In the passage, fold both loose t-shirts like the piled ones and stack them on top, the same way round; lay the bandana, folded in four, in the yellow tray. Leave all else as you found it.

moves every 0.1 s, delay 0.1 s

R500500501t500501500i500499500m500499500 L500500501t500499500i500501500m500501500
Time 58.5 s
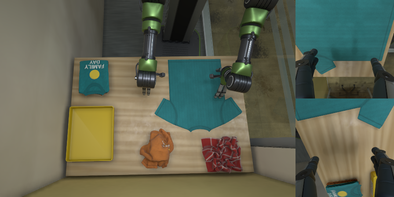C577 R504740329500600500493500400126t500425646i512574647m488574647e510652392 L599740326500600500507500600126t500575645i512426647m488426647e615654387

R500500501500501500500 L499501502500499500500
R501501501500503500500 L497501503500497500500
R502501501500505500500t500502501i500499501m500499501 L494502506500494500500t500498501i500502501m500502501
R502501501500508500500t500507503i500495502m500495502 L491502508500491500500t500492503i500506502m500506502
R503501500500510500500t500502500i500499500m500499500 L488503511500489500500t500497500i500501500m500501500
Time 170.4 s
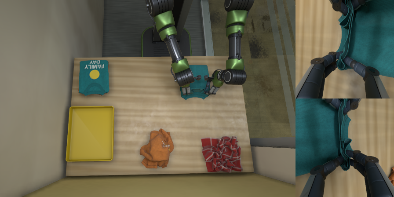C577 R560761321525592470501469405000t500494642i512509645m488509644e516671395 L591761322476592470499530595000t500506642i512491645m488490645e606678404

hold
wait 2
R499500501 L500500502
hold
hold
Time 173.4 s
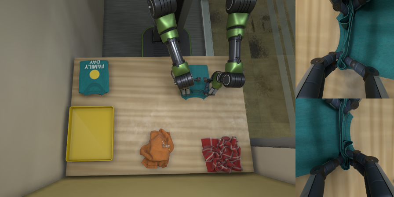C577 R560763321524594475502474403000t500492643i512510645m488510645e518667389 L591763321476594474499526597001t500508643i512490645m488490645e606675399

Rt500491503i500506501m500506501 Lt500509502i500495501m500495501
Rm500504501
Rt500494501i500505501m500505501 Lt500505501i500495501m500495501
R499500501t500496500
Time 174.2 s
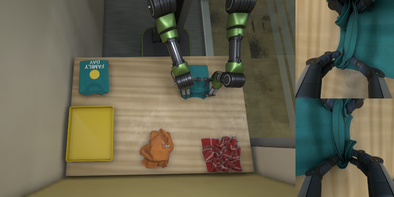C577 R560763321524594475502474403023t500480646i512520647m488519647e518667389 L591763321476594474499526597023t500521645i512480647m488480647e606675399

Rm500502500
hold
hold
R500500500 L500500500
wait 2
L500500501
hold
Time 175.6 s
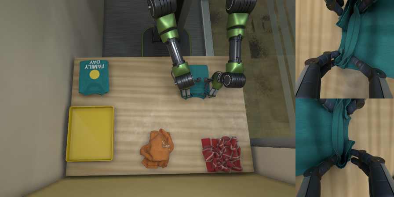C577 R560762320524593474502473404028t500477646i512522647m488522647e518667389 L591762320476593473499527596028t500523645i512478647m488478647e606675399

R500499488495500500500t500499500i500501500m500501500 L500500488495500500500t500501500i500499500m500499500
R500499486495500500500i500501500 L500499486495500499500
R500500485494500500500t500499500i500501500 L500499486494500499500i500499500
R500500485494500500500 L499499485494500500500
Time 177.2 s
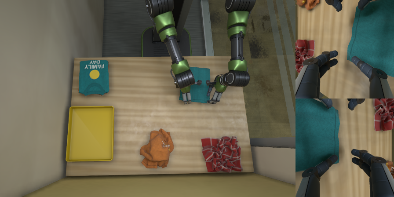C577 R559755309525587456501455411034t500474646i512524647m488525647e516670393 L592755309477587456499545589034t500526646i512475647m488475647e606676401

L500500501
hold
Rt500499500i500501500m500501500
R500499502501502500500 L501499503499500500500
R500497502502504499500t500498500i500503500m500502500 L504497506t500501500m500499500
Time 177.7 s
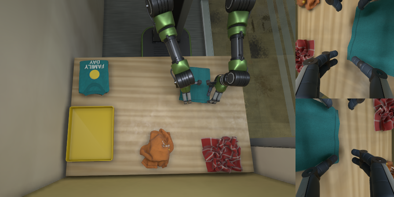C577 R559755309524587457500455411035t500473646i512525647m488526647e516670393 L592755309477587456499545589034t500526646i512475647m488475647e606676402

R500495504503507498500 L508495509498500500500
R500493505505509497500t500497500i500504500m500503500 L512492512497500500500t500502500i500499500
R501492506506512496500t500497500m500503500 L514491515496500500500
R501491506507514496500t500497500i500503500m500503500 L516490517496500500500i500498500m500499500
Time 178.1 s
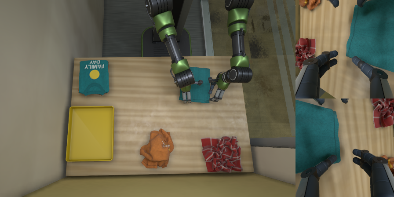C577 R559753310523588459490460409041t500470646i512529647m488528647e515671394 L596752313477585453499548588036t500527646i512474647m488474647e607680408

R501491507507515496500t500496500i500503500m500504500 L516490517496500500500t500501500
R502492508507516496500i500503500 L517491517497500500500t500501500m500498500
R502494508507516496500t500496500i500504500m500504500 L516493517497499500500
R502496508507516496500 L515495517497500500500t500501500i500499500
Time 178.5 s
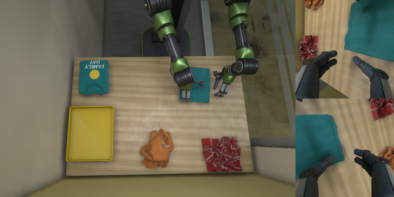C577 R560750312520590462472468409047t500467646i512532647m488532647e514672395 L601749318476583450499551586038t500528646i512473647m488473647e608682415

R502497508507515496500t500496500i500505500m500505500 L514497517t500501500
R503498508507515496500 L513498517t500501500i500498500m500499500
R504499509507516497500t500496500i500505500m500505500 L512500517499499500500t500501500
R504501509507516497500 L511500516t500501500m500498500
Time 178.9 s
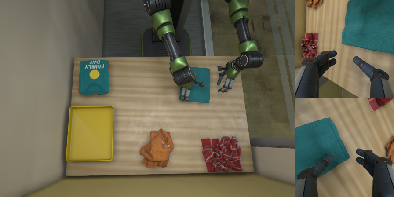C577 R561749315516593468451479415057t500462646i512537647m488537647e513673397 L607747325476582448499553585041t500529646i512471647m488472647e609685424

R505501510506516497500t500496500i500504500m500504500 L511501516t500501500
R506501510506516497500t500496500i500503500m500503500 L511500515500500499500t500501500i500499500
R507501510506517497500t500495500i500504500m500504500 L511501515500500499500t500501500
R508501510506517497500i500504500m500504500 L510500514t500501500
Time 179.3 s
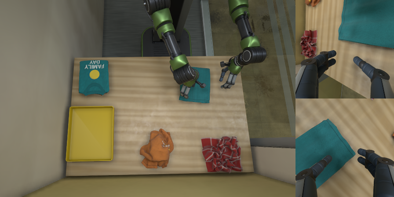C577 R563749319514595472437486424064t500459646i512540647m488540647e513674399 L610748330477582447498554584043t500530646i512471647m488470647e609685428

R508501510506516498500t500496500i500504500m500504500 L510501515t500501500
R509502510506516498500t500496500i500504500m500504500 L509501515499500499500t500501500i500499500m500499500
R509502511505516498500t500496500i500504500m500504500 L509500516t500501500
R509502511505517498500t500496500i500504500m500504500 L509500516500499499500t500501500i500498500m500498500
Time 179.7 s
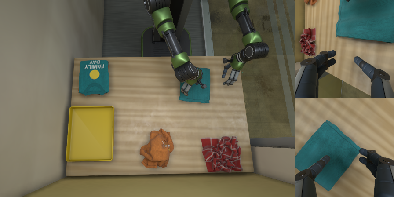C577 R566749322511597477422494438074t500454646i512545647m488545647e513676401 L614748335478582447499554584044t500531646i512470647m488470647e609686433

R509501510505517498500t500496500i500504500m500504500 L509500516500499499500t500501500
R509502510506517499500t500496500i500505500m500505500 L509501517t500501500
R509502510506516499500t500496500 L508501517t500501500
R509502510506516499500t500496500i500505500m500505500 L508501518500499499500t500501500
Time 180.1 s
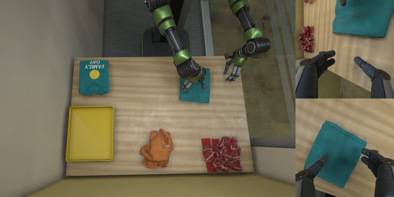C577 R569750326508598481410499456083t500449646i512550647m488550647e513677405 L617747340479582447499554584046t500532646i512468647m488469647e608687438

R508503509505517499500t500496500 L508501519
R508504509505517500500t500495500i500505500m500505500 L508501519499499499500t500501500
R507507509506517500500 L508501521
R507509509506516500500t500495499i500505499m500505499 L508502522499499498500
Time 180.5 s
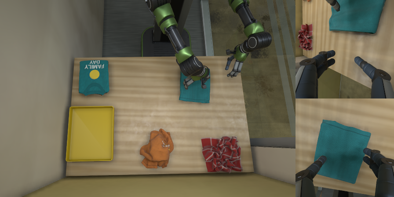C577 R572751329505599487403501475093t500444646i512555647m488554647e514678407 L620748347480582446498555584047t500533646i512468647m488468647e607687444

R506512509506516501500i500505499m500505499 L507504523
R507514509506516501500t500495500i500505500m500505500 L507505524499499498500t500501500i500499500m500499500
R506514507506515501500t500496500i500504500m500504500 L506505523
R505513506505513501500m500503500 L505505521499499499500
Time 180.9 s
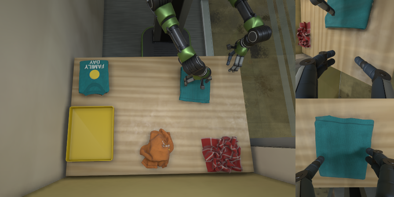C577 R575755332502600494400502496104t500439645i512560647m488560647e515678407 L623749355482582445498555583048t500534646i512468647m488468647e604687450

R504510505504510501500t500498500i500502500m500502500 L504504517
R503508504503507501500 L503503512
L501502507500500499500
R501502501501502500500
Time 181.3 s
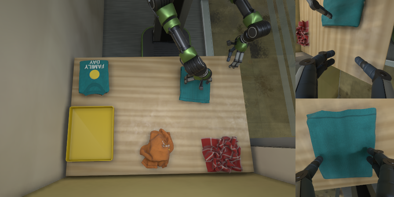C577 R576758334500600500400500508109t500436645i512563647m488563647e517677406 L625750360483581444498556583049t500534646i512468647m488468647e602686456

L500501502
hold
hold
R499503501
R499506501
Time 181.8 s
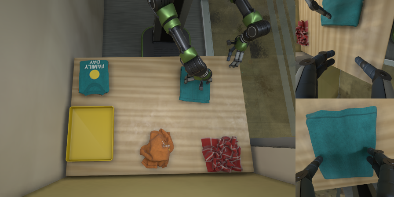C577 R576759334500600500400500509110t500436645i512563647m488563647e517677406 L625750361484582445499556583049t500534646i512468647m488468647e601686456

R499509501
R500511501
R500513500499500500500
R500513500
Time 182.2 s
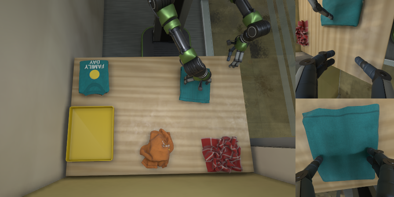C577 R576762334500600500400500509110t500436645i512563647m488563647e518676405 L625750361484582445499556583049t500534646i512468647m488468647e601686456

R499511500
R500508500
hold
hold
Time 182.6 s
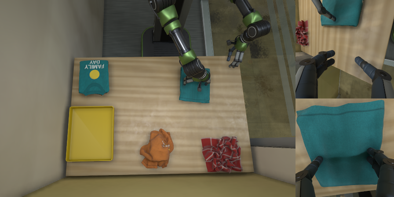C577 R576765333500600500400500509110t500436645i512563647m488563647e519675403 L625750361484582445499556583049t500534646i512468647m488468647e601686456

hold
R499501501
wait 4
R500502501
hold
hold
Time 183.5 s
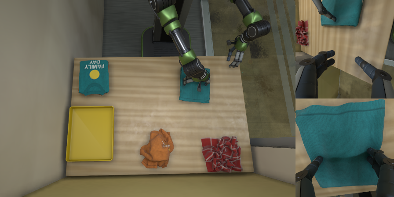C577 R576766334500600500400500509110t500436645i512563647m488563647e519675403 L625750361484582445499556583049t500534646i512468647m488468647e601686456

hold
hold
R500502500
Rm500501499
hold
R499501501
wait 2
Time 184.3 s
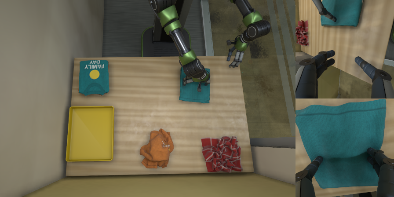C577 R576766333500600500400500509110t500436645i512563647m488564646e519675403 L625750361484582445499556583049t500534646i512468647m488468647e601686456

Rm500499500
Rm500499501
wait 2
R499502501500499500500
R499502502500497500500
R497502503500494500500
R496501504500491500500
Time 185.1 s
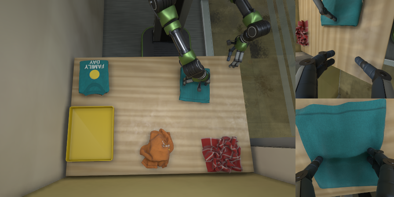C577 R576766334500600500400500508110t500436645i512563647m488563647e519675403 L625750361484582445499556583049t500534646i512468647m488468647e601686456

R494502505500488500500t500500501
R493502506500485500500
R493502507500483500500
R493502507500483500500t500501500
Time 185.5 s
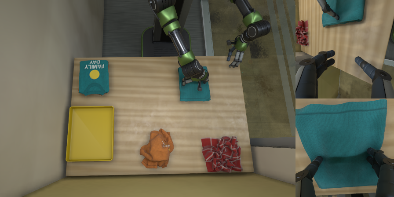C577 R574766335500600500400500494110t500435646i512563647m488562647e518675403 L625750361484582445499556583049t500534646i512468647m488468647e601686456

R493502507500483500500t500499500i500499500
R493502507500483500500t500503501i500496501m500497501
R493501506500483500500t500506501i500494501m500494501
R493502506500483500500m500495501
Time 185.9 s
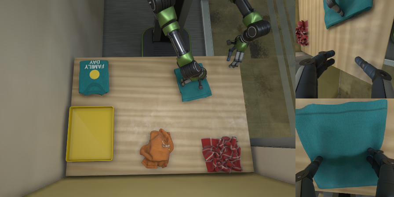C577 R572767337500600499404500473109t500435646i512562647m488562647e518675402 L625750361484582445499556583049t500534646i512468647m488468647e601686456

R493502506501483500500
R493502506501482500500m500499500
R493501506500482500500t500500499i500499500
R494502506500483500500i500500499m500501499
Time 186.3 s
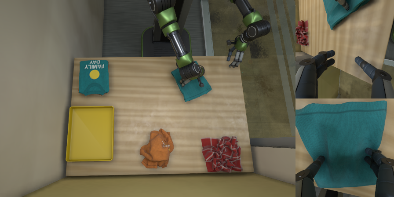C577 R569767339500600500412500453100t500440647i512558647m488557648e518674400 L625750361484582445499556583049t500534646i512468647m488468647e601686456

R494502506500483500500
R494502506500483500500
R494501506501483500500i500499500m500500499
R494501505501483500500
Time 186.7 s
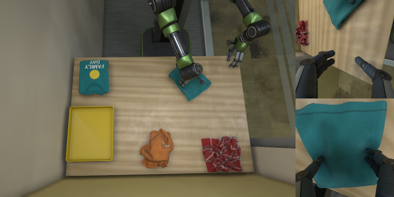C577 R567767341500600499424499435100t500440646i512558647m488557647e519673399 L625750361484582445499556583049t500534646i512468647m488468647e601686456

R494502505500482500500
R494502505500482500500t500501500
R494502506500483500500m500500501
R494501506500483500500
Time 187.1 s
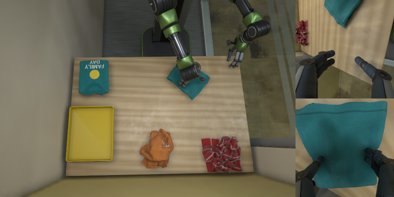C577 R565767343500600500439500420100t500440646i512557647m488557646e519672397 L625750361484582445499556583049t500534646i512468647m488468647e601686456

R494501506500483500500
R494502506500483500500m500499500
R495502506501483500500
R495502506501482500500
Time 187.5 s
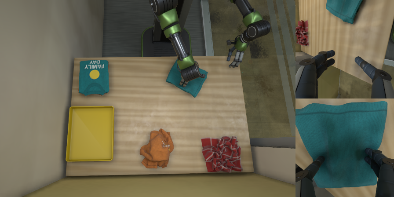C577 R563767345500600499460499408099t500440646i512557647m488557647e520671397 L625750361484582445499556583049t500534646i512468647m488468647e601686456

R495501505500482500500
R495501505500482500500
R496502505500483500500
R497502504500483500500
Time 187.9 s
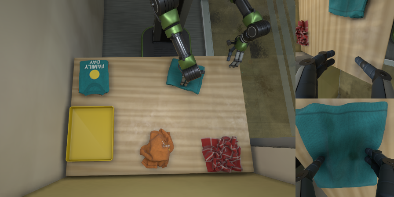C577 R561767347500600500478500402099t500440646i512557647m488557646e521671397 L625750361484582445499556583049t500534646i512468647m488468647e601686456

R497502504500483500500
R497502503500483500500
R498502503500483500500
R499501503500482500500
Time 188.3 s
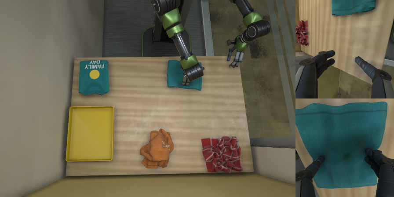C577 R560767348500600500499500400099t500440646i512557647m488557646e522670396 L625750361484582445499556583049t500534646i512468647m488468647e601686456

R500501502500482501500
R500502502500482501500
R500502501500483500500
R500502501500483500500
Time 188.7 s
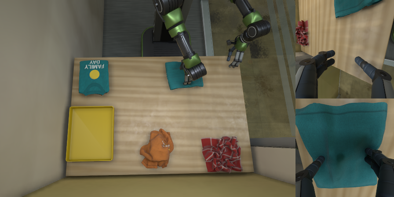C577 R560767348500600500523500403099t500440646i512557647m488557646e525669395 L625750361484582445499556583049t500534646i512468647m488468647e601686456

R500502501500483500500
R500501501500482500500
R500502501500482500500
R501502501500482500500
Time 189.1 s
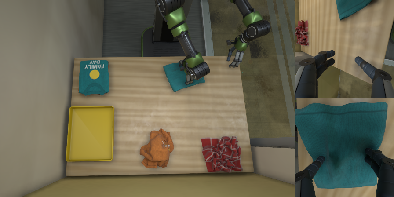C577 R560767349500600500543500410099t500440646i512557647m488557646e527668395 L625750361484582445499556583049t500534646i512468647m488468647e601686456

R501502501500483500500
R500501501500483500500
R500501501500483501500
R500502501500482501500
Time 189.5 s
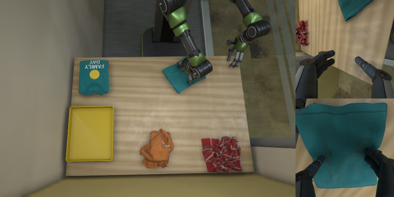C577 R560767349501600500559500419099t500440646i512557647m488557646e528668396 L625750361484582445499556583049t500534646i512468647m488468647e601686456

R501502501500482500500
R500501501500482500500
R500501500500483500500
R501502500499483500500
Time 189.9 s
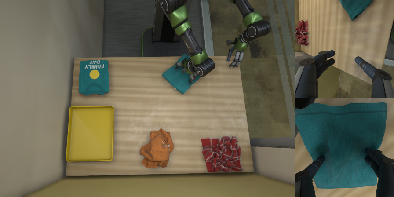C577 R560767349500600501575500434099t500440646i512557647m488557646e529668397 L625750361484582445499556583049t500534646i512468647m488468647e601686456

R502502500499483500500i500499500
R504502500499482500500
R505502499500482500500
R505502499500482500500
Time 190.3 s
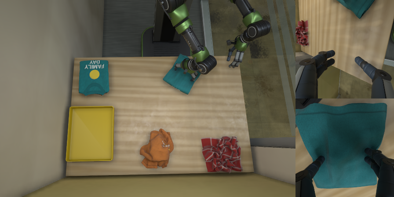C577 R561767349500600500587500451099t500440646i512557647m488557646e530669400 L625750361484582445499556583049t500534646i512468647m488468647e601686456

R506502499500483500500
R507502498499483500500
R507502498499482500500
R508502498500482500500
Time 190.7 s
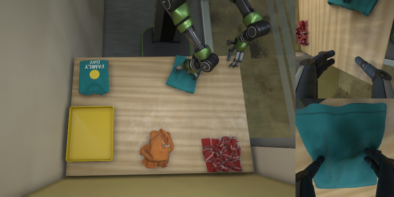C577 R562767348500600500595500470099t500440646i512556647m488556646e531669401 L625750361484582445499556583049t500534646i512468647m488468647e601686456

R508502498500483500500
R508501498500485500500
R506502498499487500500
R505502499499490500500
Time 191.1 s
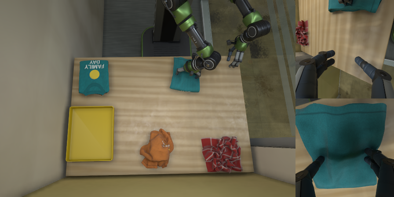C577 R565767348500600501600500491099t500440646i512556647m488556646e533669402 L625750361484582445499556583049t500534646i512468647m488468647e601686456

R504502500499493500500t500501500
hold
R501502500
hold
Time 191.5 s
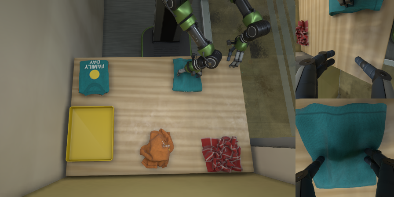C577 R566767347500600500600500500098t500440645i512556647m488556646e533669403 L625750361484582445499556583049t500534646i512468647m488468647e601686456

Ri500499500
hold
Rm500499500
hold
Rt500501500
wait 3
Rt500501500
hold
Ri500499500
hold
Rt500501500
Rm500499500
hold
Rt500502500
R501502502t500501500
R502501505t500499500i500503500m500502500
R503501508t500498500i500504500m500504500
R504502511i500504500
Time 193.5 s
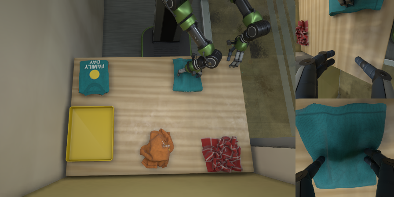C577 R566767348500600500600500500097t500441645i512555646m488556646e533670403 L625750361484582445499556583049t500534646i512468647m488468647e601686456

R505502514500499500500t500497501i500505500m500505501
R506502516t500497501i500505500m500504501
R507502517t500496501i500506500m500504501
R506502517500499500500t500496500i500506500m500504500
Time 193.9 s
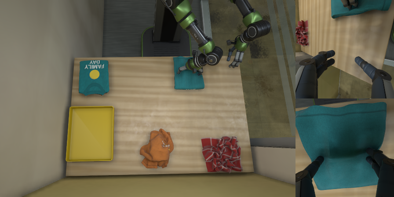C577 R568767353500600500600500501107t500437646i512561647m488562647e532672408 L625750361484582445499556583049t500534646i512468647m488468647e601686456

R506502518
R507502518t500497500i500504500m500503500
R506502516500499499500
R505502514t500498500
